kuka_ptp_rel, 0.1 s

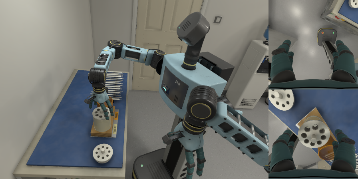R joints 99 36 -96 101 97 -89 123, 463 -118 170, -2 -1 -100, 50 -86 0, 112, tips 19 -64 131, 19 64 131, -19 65 131, -19 -64 131. L joints 167 86 -130 128 -62 116 -43, 302 330 323, 0 0 -100, 0 -100 0, 112, tips 19 66 131, 19 -66 131, -19 -66 131, -19 66 131. Torso joints 715. Base. Camera 592 545 795, -35 -73 -58, -92 39 7

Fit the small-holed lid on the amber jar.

R: PTP_REL {A1 -0.41, A2 -5.11, A3 0.27, A4 -4.15, A5 -0.53, A6 -0.08, A7 -0.63}
L: PTP_REL {A1 -0.02, A2 -0.05, A3 -0.01, A4 -0.03, A5 0.01, A6 -0.04, A7 -0.01}
